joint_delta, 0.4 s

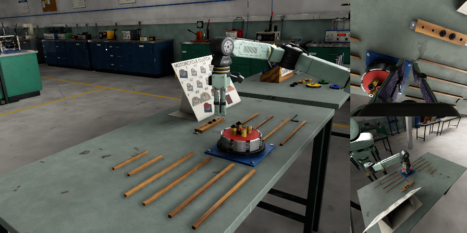R joints -13 108 -85 72 106 -100 57, 597 464 117, 0 0 -100, 51 -86 0, 18. Torso joints 607. Base. Camera -206 1265 468, 77 -55 -31, -59 -80 -4

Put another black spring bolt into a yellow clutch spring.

R543462503423444494059500
